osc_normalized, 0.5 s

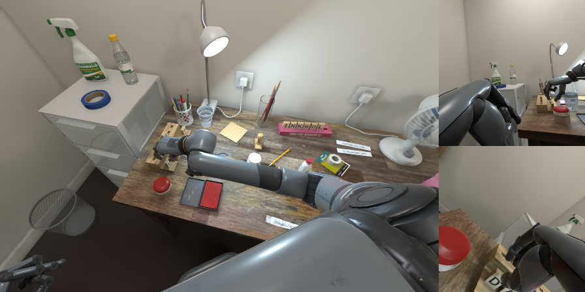R 551 20 78, 32 20 -93, 53 77 35, 20, tips 17 28 124, 25 65 125, 6 65 125, -13 40 66. L 296 317 135, 42 -64 -64, -84 -1 -55, 0, tips 24 -44 81, 23 -47 124, 6 -44 75, -13 -40 67. Base. Head -22 52. Camera 120 -28 636, 57 -23 -79, -38 -93 0

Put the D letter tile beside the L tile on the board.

[0.000, -0.007, -0.122, 0.011, -0.005, 0.014, 0.57, 0.000, 0.000, 0.000, 0.000, 0.000, 0.000, 0.000, 0.000, 0.000, 0.000, 0.000, 0.000, 0.000, 0.000, 0.000, 0.000, 0.000, 0.000, 1.00, 0.000, 0.000, 0.000, 0.000, 0.000, 0.000, 0.000, 0.000, 0.000, 0.000, 0.000, 0.000, 0.000, 0.000, 0.000, 0.000, 0.000]
